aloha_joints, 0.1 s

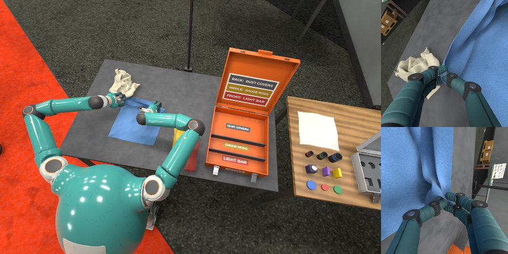R joints 130 57 -95 117 46 -82 105, 619 -100 64, 77 -10 -63, 63 -8 78, 0, tips 0 -3 141, 12 9 144, -12 4 144. L joints 112 73 -70 119 -122 65 -77, 618 121 87, 67 -23 -71, -72 -46 -53, 0, tips 0 1 145, 12 -2 146, -12 -6 147. Torso joints 317. Base. Camera -39 -367 1124, 46 3 -89, 17 -99 5
[1.954, 1.270, -1.213, 2.069, -2.122, 1.133, -1.338, 0.00, 0.000, 0.001, 0.145, 0.012, -0.002, 0.146, -0.012, -0.006, 0.147, 2.261, 0.992, -1.653, 2.047, 0.806, -1.435, 1.835, 0.00, 0.000, -0.003, 0.141, 0.012, 0.009, 0.144, -0.012, 0.004, 0.144, 0.317, 0.000, 0.000, 0.000]

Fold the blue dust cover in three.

[1.970, 1.294, -1.246, 2.133, -2.135, 1.139, -1.285, 0.00, 0.000, -0.027, 0.125, 0.012, 0.018, 0.134, -0.012, 0.018, 0.134, 2.259, 0.995, -1.653, 2.092, 0.793, -1.467, 1.867, 0.00, 0.000, 0.014, 0.130, 0.012, -0.008, 0.136, -0.012, -0.010, 0.136, 0.317, 0.000, 0.000, 0.000]
